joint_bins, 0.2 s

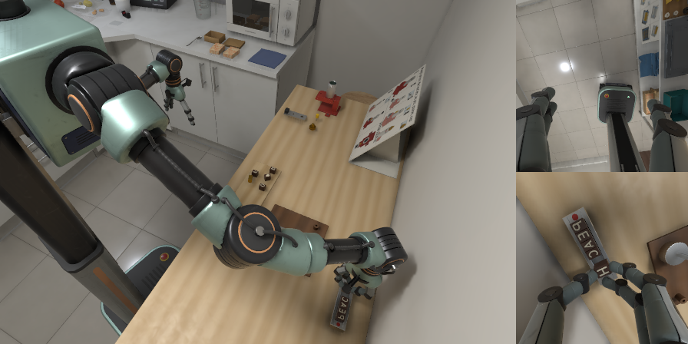R joints -4 62 51 72 -72 -121, 309 -706 977, -1 5 -100, 10 99 5, 10, tips 0 -15 145, 12 18 147, -12 7 144. L joints 11 -9 93 -9 -104 89, 473 185 989, 0 0 -100, 0 -100 0, 126, tips 0 75 145, 12 -74 147, -12 -74 147. Torso joints 932. Base. Camera -91 -688 1789, 51 40 -76, 65 -76 3

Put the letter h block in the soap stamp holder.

129 128 125 128 130 120 1 128 128 128 128 128 128 128 128 128 128 128 128 128 128 128 255 128 128 128 128 128 128 128 128 128 128 128 128 128
